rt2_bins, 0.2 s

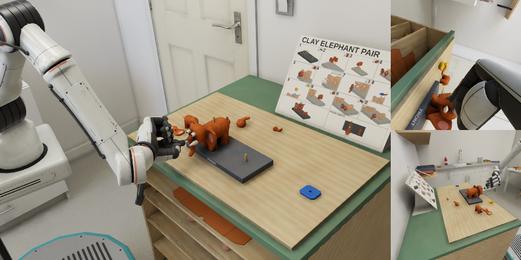R 497 -286 109, 92 14 -36, -14 99 3, 0, tips 30 63 114, 25 67 177, 9 62 106, -14 57 94, -31 55 84. Base. Camera 111 -1172 730, 38 77 -52, 86 -50 -11

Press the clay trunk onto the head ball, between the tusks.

0 132 128 128 128 128 128 255 128 128 128 128 128 128 128 128 128 128 128 128 128 128 128 128 128 128
